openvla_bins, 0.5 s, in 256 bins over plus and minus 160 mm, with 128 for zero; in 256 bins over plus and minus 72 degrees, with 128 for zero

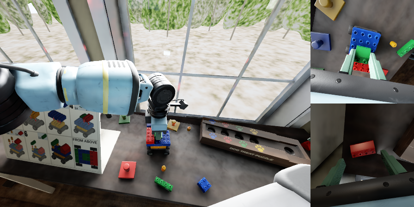R 699 142 480, 0 75 66, -96 19 -21, 81. L 12 116 451, 0 74 67, 2 67 -74, 30. Base. Camera 1289, 0 -74 -67

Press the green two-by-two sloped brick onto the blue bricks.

128 128 128 128 128 128 189 128 136 135 128 128 128 0 128 128 128
